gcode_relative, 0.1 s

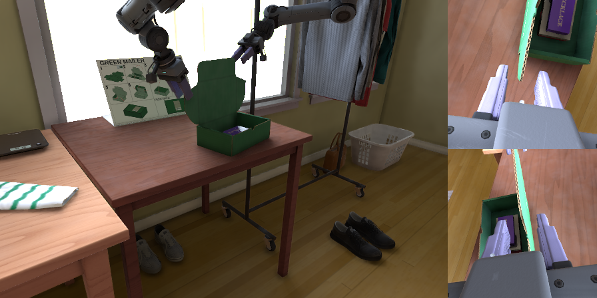R 423 -121 290, -1 87 -50, 100 0 -3, 36. L 420 189 202, -3 -50 -87, -100 1 3, 36. Base. Camera -313 896 429, 57 -72 -39, -78 -62 1

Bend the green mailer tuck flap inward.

T1 G91 G1 X-0.8 Y8.4 Z-4.1
T2 G91 G1 X-0.5 Y-9.1 Z-3.1
